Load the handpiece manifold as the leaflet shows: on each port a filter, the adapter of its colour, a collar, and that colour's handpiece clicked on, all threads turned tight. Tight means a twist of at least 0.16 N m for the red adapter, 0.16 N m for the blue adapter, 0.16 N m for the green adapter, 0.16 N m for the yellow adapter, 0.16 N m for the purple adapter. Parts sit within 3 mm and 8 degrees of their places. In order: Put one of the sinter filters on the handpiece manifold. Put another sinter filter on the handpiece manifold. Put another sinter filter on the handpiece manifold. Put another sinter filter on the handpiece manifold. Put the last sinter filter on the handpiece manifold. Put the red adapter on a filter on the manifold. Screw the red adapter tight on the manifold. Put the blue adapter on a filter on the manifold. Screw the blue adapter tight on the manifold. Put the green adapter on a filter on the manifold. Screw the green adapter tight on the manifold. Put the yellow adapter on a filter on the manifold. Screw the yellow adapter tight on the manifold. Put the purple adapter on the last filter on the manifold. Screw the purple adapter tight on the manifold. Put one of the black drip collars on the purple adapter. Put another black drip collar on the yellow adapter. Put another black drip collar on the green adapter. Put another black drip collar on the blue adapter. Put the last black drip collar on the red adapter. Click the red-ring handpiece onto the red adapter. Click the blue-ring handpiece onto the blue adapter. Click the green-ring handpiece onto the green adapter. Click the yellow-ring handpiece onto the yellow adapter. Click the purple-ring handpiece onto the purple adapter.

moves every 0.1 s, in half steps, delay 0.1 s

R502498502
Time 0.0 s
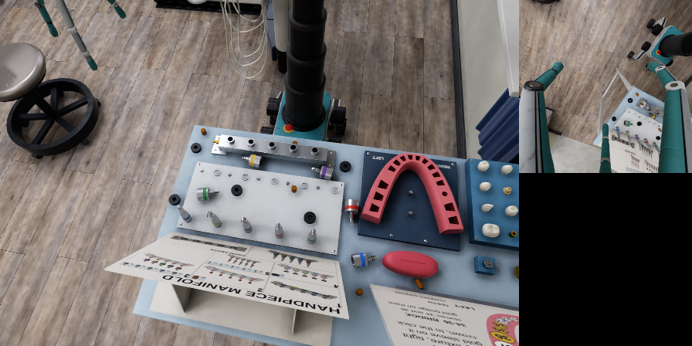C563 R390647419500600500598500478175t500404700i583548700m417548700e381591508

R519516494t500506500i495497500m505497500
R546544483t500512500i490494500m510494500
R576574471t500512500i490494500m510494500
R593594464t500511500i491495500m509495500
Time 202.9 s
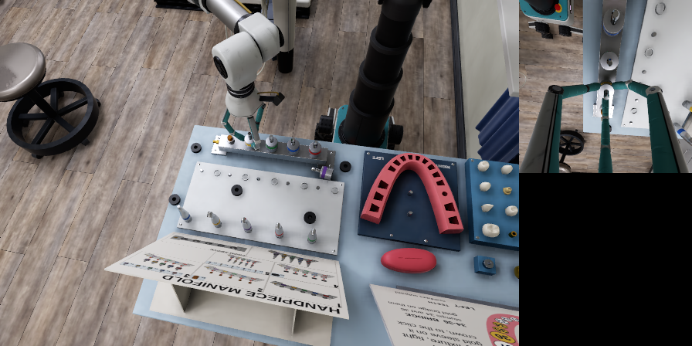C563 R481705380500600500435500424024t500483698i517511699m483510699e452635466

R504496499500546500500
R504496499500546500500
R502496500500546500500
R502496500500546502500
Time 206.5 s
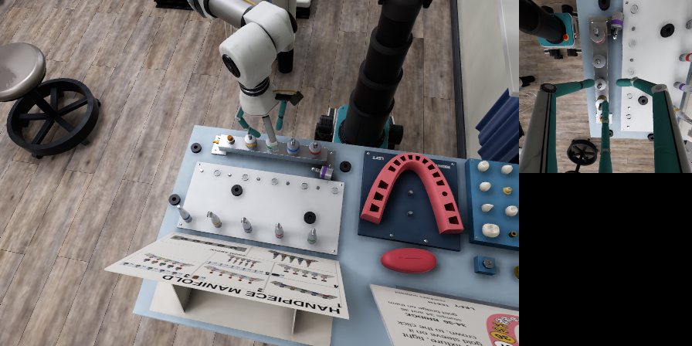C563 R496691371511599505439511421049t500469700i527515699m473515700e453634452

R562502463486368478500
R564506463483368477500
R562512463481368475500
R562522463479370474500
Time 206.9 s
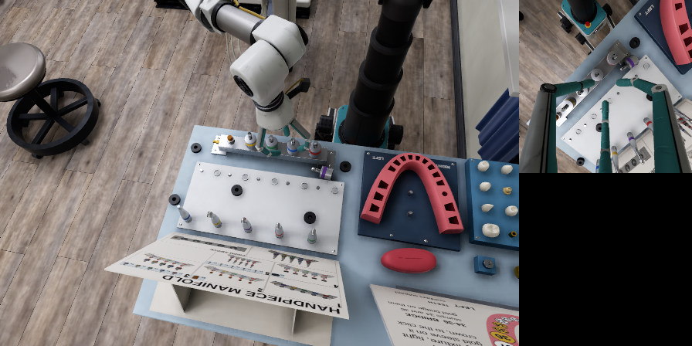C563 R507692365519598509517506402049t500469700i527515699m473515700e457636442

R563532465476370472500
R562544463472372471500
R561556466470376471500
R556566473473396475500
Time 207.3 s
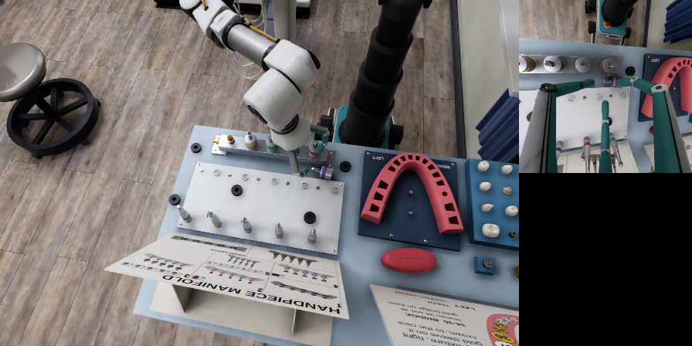C563 R518698358527595514581485444049t500469700i527515699m473515700e462639433

R548566485478424482500
R531546494488456488500
hold
R504504501
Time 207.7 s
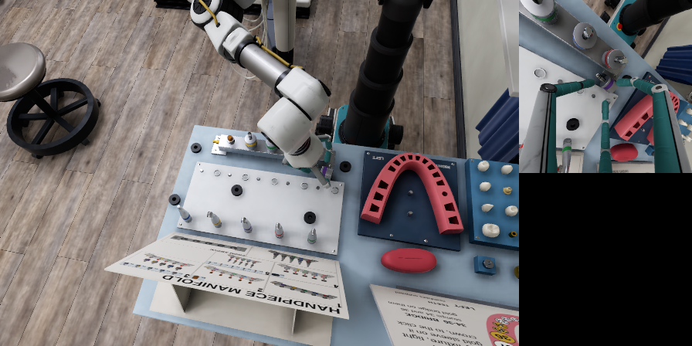C563 R526709355531594516595471486049t500469700i527515699m473515700e468644429

hold
hold
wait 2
R509512504498500502500
R514526508497498505500
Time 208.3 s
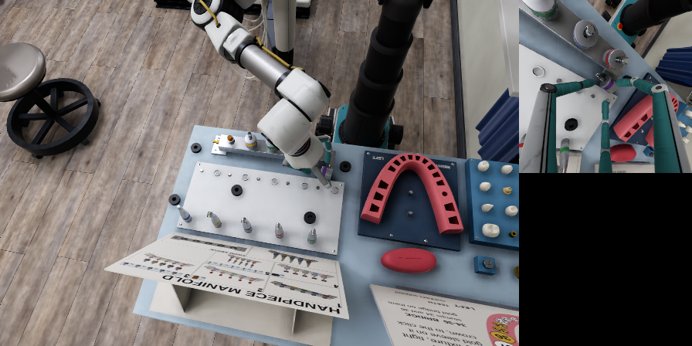C563 R526709355532594516595470486049t500469700i527515699m473515700e468644429

R518536511
R516534509
R511524506
hold
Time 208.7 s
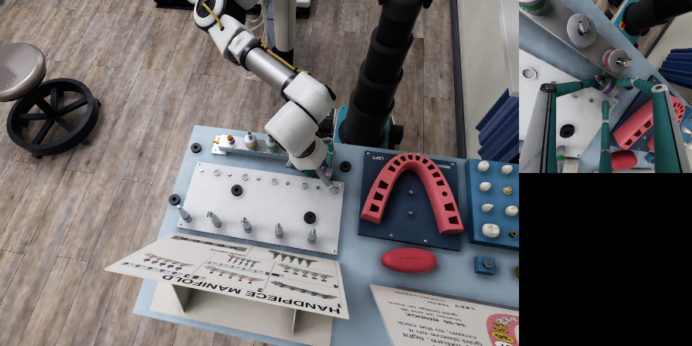C563 R528714357530594515595472488049t500469700i527515699m473515700e469647430

hold
hold
Rt500506500i495498500m505497500
Rt500512500i491495500m510494500
Rt500513500i490494500m511494500
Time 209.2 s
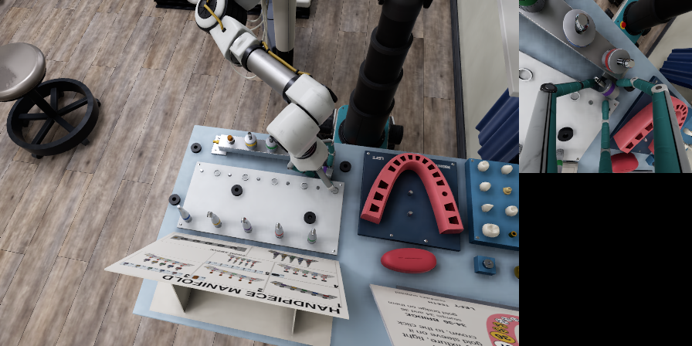C563 R528716357530594515595472488047t500471700i526515699m474515700e470647430

Rt500511500i501500500m510493500
Rt500506500m499500500
R501500504500500502500t500503498i494497498m504497498
R501500504t500504497i485492496m508494496
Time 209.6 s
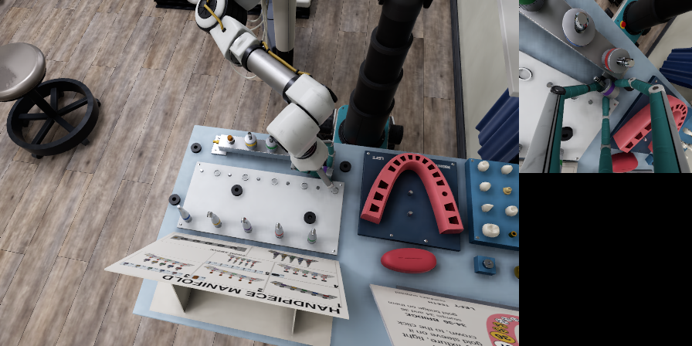C563 R528716356530594514595472488030t500484700i525514700m483511700e470647430

Rt500509496i482490495m514491495
hold
Rm514495496
Ri484491495
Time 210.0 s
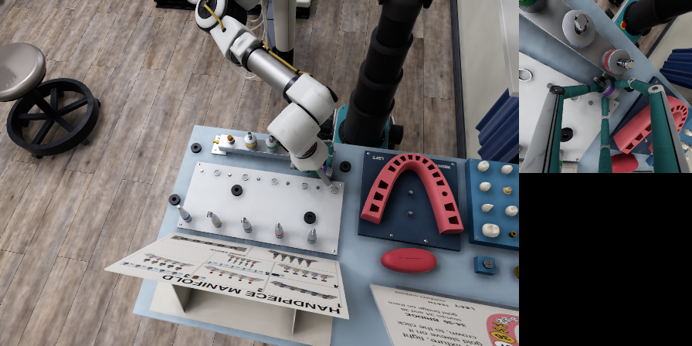C563 R528716357529595515595472488026t500486698i522513699m483509698e470647430

hold
hold
R498486498
R493472497500502500500
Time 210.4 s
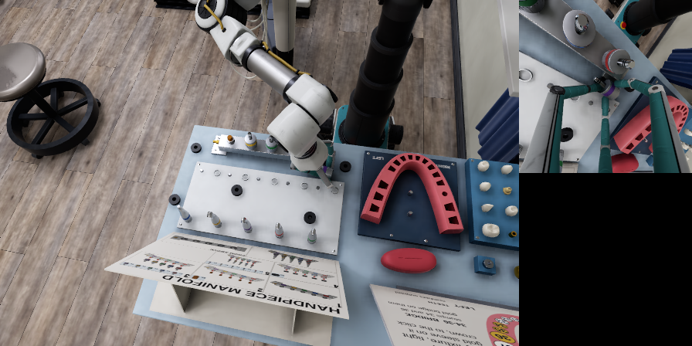C563 R528716357529595515595472488026t500486698i523512699m483509698e470647430

R488446500500508500500
R483422505502518498500
R472394514505538495500
R458382523509560492500i483490495m513496497
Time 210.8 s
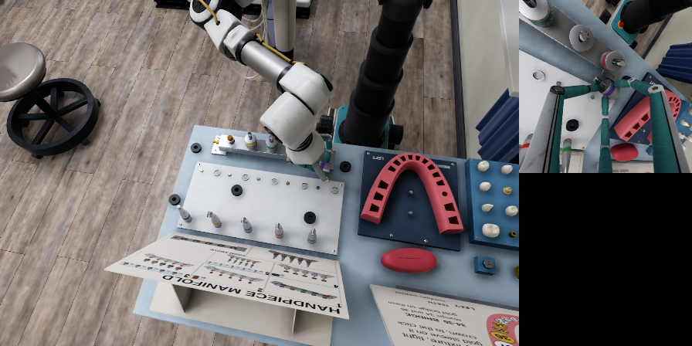C563 R525706357531594513594472481026t500486698i523513699m484508698e467645431

R443400531514582487500
R432430540519598480500
R426464541524606475500
R424482541529606470500
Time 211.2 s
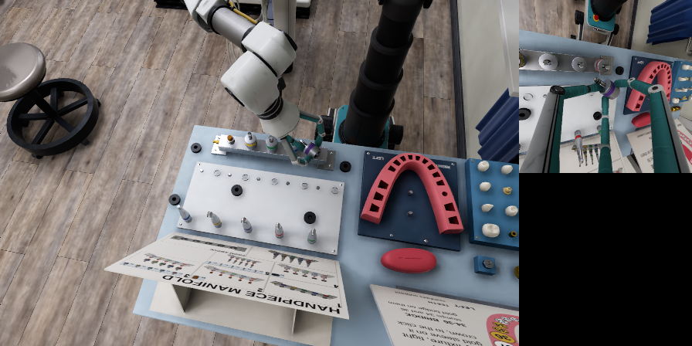C563 R516690361543590502570469435025t500486698i523512699m484508699e457637444

R424494541534604467500
R424498539537602462500i483490495m513497496
R424500539541598459500
R424502539545594457500
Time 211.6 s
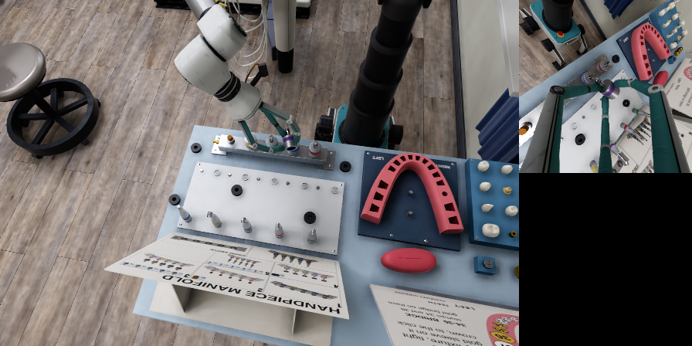C563 R503689367557581487510478403025t500486698i523512700m484509699e448627465

R424502541548590452500
R424502541551588447500
R424502539554584445500
R426502539558578442500
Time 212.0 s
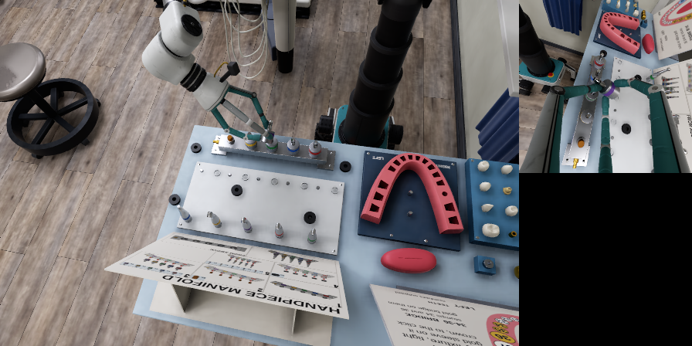C563 R491689373568569476460508409025t500486698i523512700m485509699e444612479

R426506539561572437500
R426508539562568433500
R428516538564562431500
R432528538562556431500t500507498
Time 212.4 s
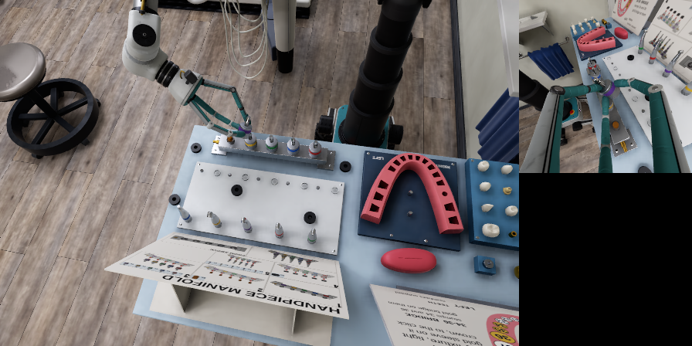C563 R476689379578551463437562453025t500486698i523512700m485509699e443606483

R447548531552542443500e513572483
R464562523537528460500e519584482
R484548511520514478500e514562479
R497526507e510538488
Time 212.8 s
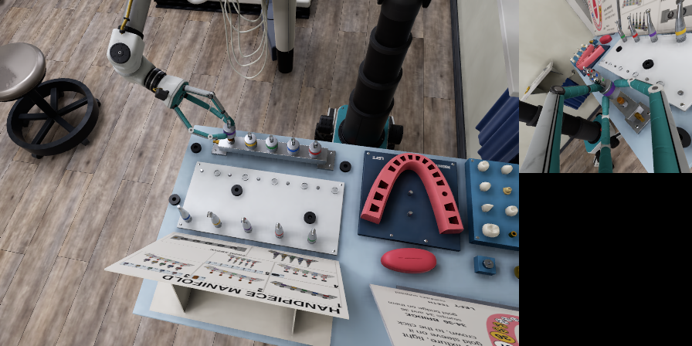C563 R467697384582536456455589489025t500486698i523512700m485509699e445615481

Re505518495
hold
hold
hold
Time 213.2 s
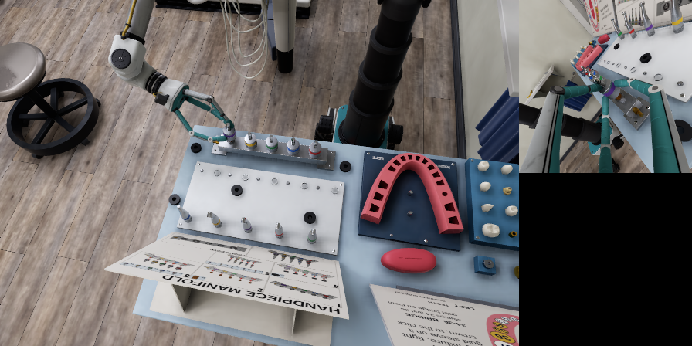C563 R467699384583535456457590492025t500486698i523512700m485509699e446620480

hold
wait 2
R503494504t500506498i482490494
hold
hold
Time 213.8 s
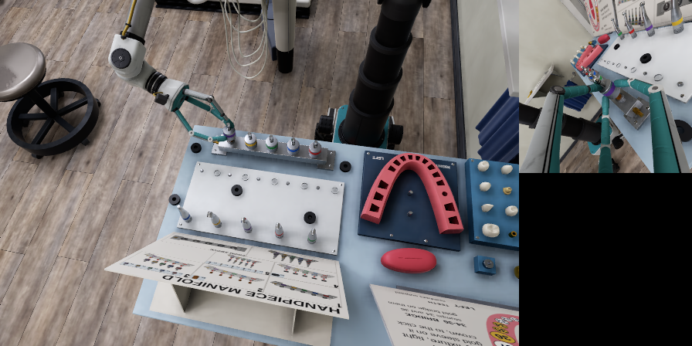C563 R467699384582535456457590492026t500486698i523512700m485509699e446619481

R504496501
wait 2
R502500502
R501504504
R501510504
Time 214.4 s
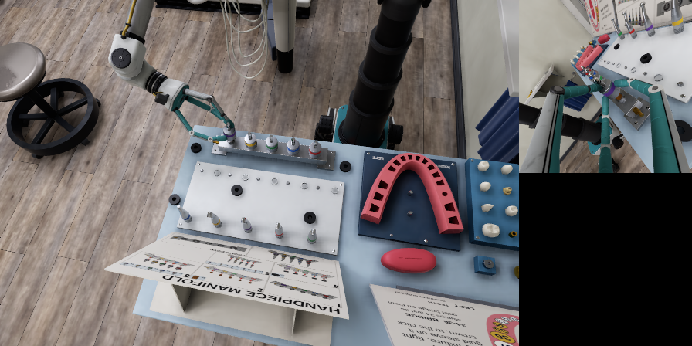C563 R467699384582535456457590492026t500486698i523512700m485509699e446619481

R501514504
R502516502
R502516502
R504514501
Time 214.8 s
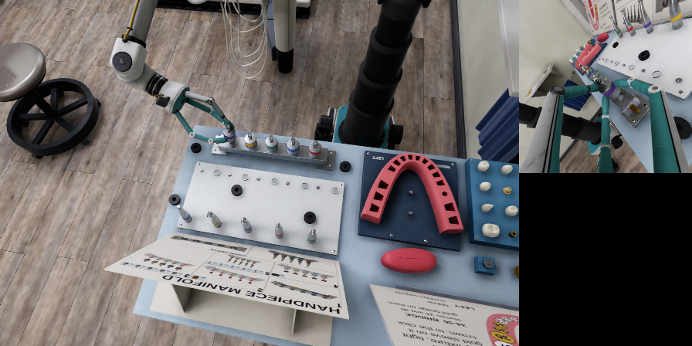C563 R466702384583535456457590492026t500486698i523512700m485509699e447622480

R502514502
hold
R502504502
hold
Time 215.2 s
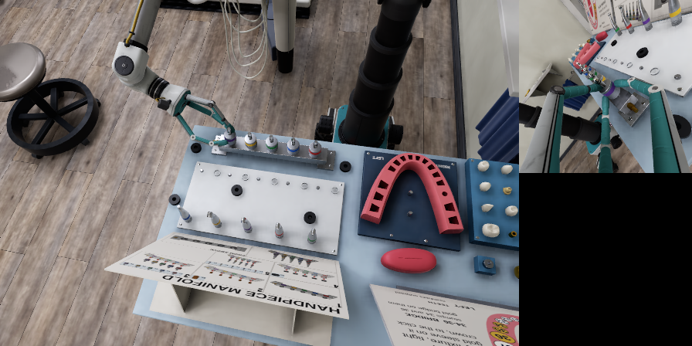C563 R466705384583535456457590491026t500486698i523512700m485509699e448624479

hold
hold
Rt500503500i490495498m507498498
R502496502498500502500t500501500i500500501m500500501
Rt500499500i501500500m499501500
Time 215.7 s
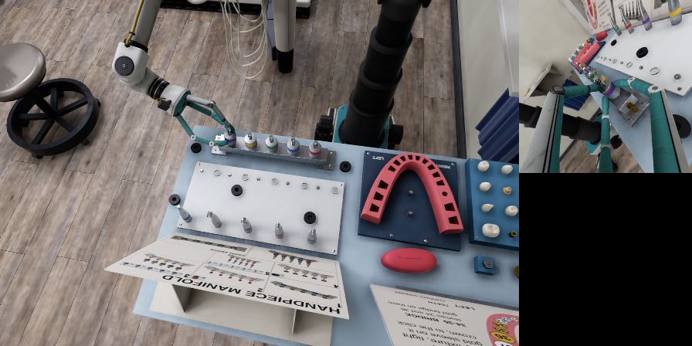C563 R466705384582535456457590492026t500485699i524512700m484509699e448625479

Rt500498500i501500500m499501500
Rt500497499i501500499m499501499
R502494502t500497500i502501500m498501500
R495488507t500489500i506504499m491505499
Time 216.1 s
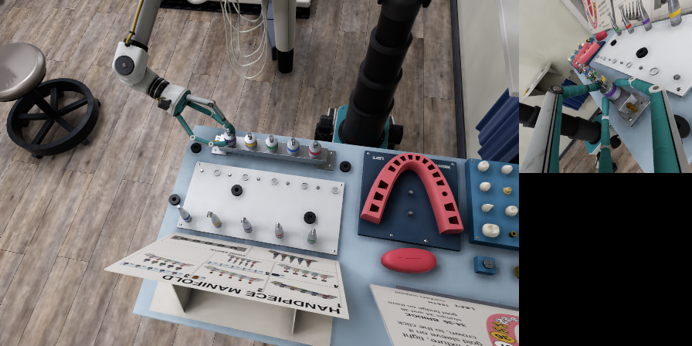C563 R466705384582536456456590491031t500483698i525513700m482511699e448624479

R488476511498498500500t500494501i502502500m496502500
R486452511486492513500t500495501i499501500
R489430508469482528500i496499500
R497420505448470549500t500499500i496498499
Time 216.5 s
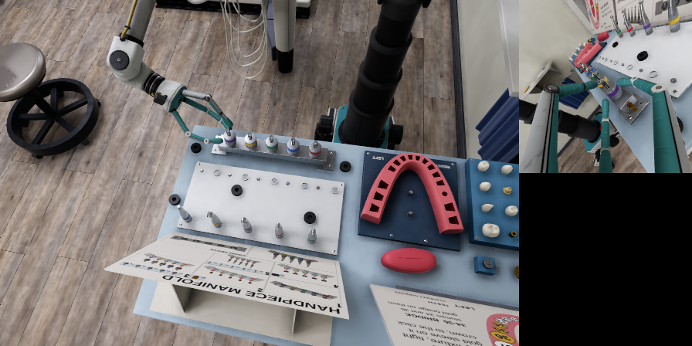C563 R464700385582537456453587486042t500475699i527515700m477513699e447622480

R504428501433458562500t500499500i496498500
R507446497422446572500
R509462496419438575500
R509474496421432576500
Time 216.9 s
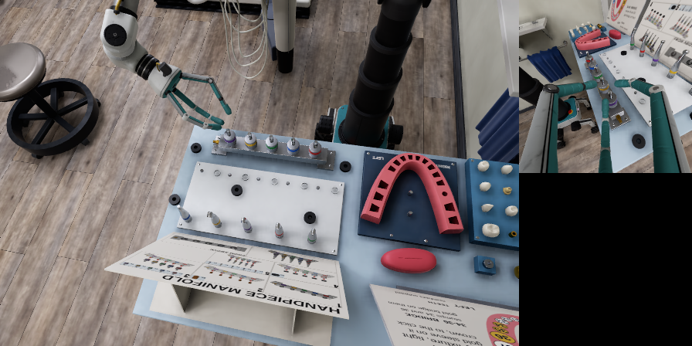C563 R463690386577548459437557448039t500474699i524514700m478513699e443604484

R511480496423428574500
R511484496427422573500
R511488496428418571500
R509490496432414570500
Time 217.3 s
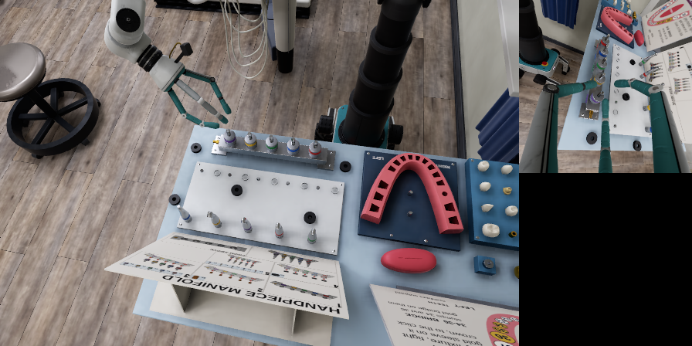C563 R464688385569563464457495410039t500474699i523513700m478513699e442591483

R509492496436410568500
R509492496439406565500
R511492496443402564500
R511494496449400561500
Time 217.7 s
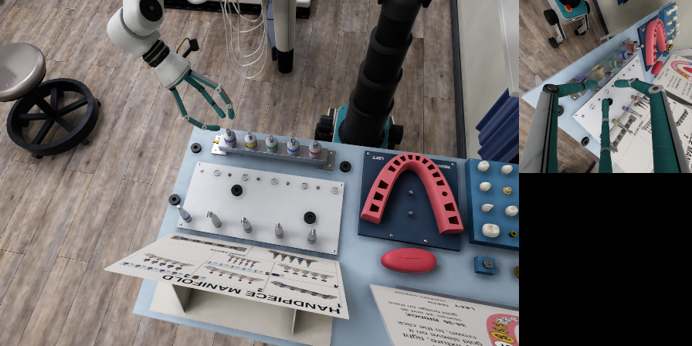C563 R465688384557576470519452414039t500474699i523513700m478513699e442584483

R511496494453396560500
R511498494456394557500
R511500494460390555500
R513500495465388552500
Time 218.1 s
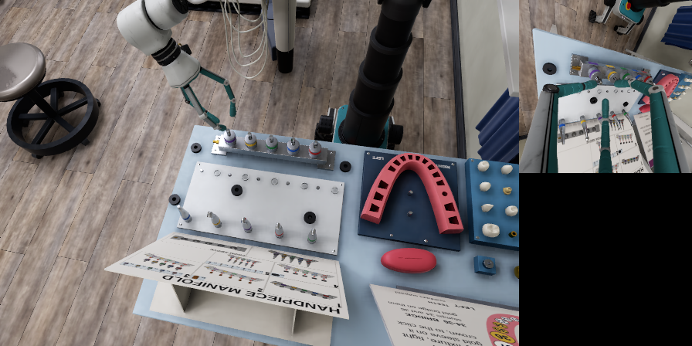C563 R465689384542588478584453472039t500474699i523513700m478513699e442585483

R513504493471386548500
R511506494474384546500
R511510494480382545500
R511512494484380542500e510598478
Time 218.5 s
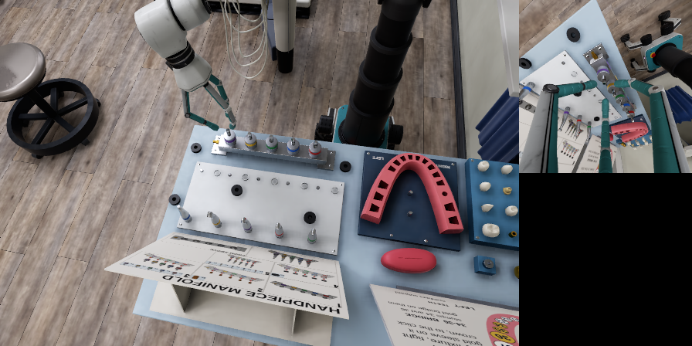C563 R466690383528595486588481543039t500474699i523513700m478513699e442597483

R513516493490378541500
R513518493495376538500
R513522493499378535500
R511530494503390528500
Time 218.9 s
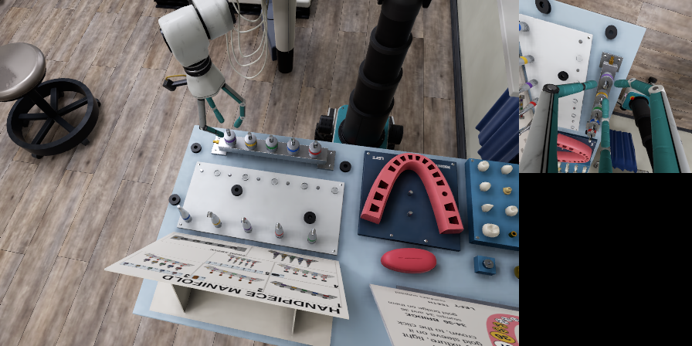C563 R466693382513599494545500589039t500474699i523513700m478513699e444614478

R509536496504408522500
R506528499505442513500
hold
R504502501500492502500
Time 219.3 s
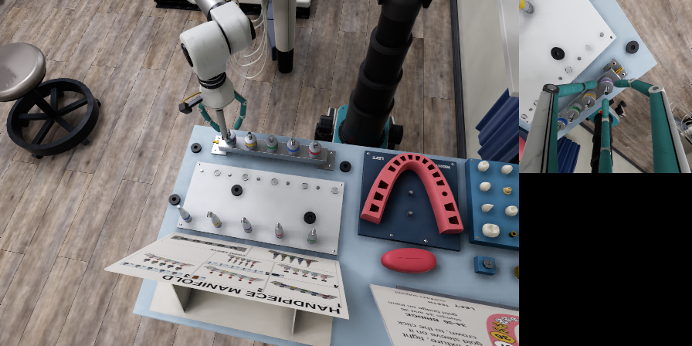C563 R466699382500600500487500599039t500474699i523513700m478513699e447623472

hold
hold
R502496502
hold
hold
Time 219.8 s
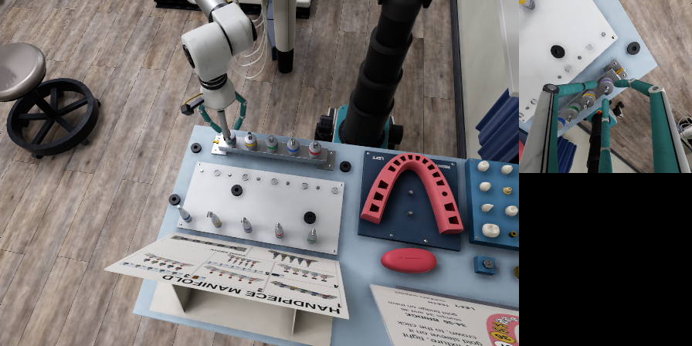C563 R467700382500600500485500599039t500474699i523513700m478513699e447624471

R502508502
R502518502
R502524502
R502522502500502500500t500502500i497498500m502499500
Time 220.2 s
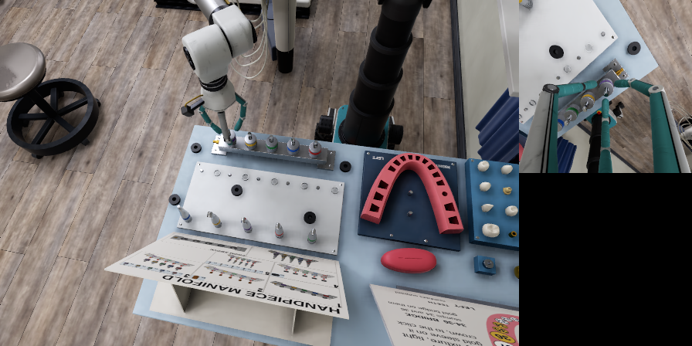C563 R466702382500600500485500599039t500474699i523513700m478513699e447624471

R500516502t500504500i495497500m504498500
R500506502500504500500t500504500
R502500502t500504500i495497500m504498500
Rt500504500i495497500m500501500
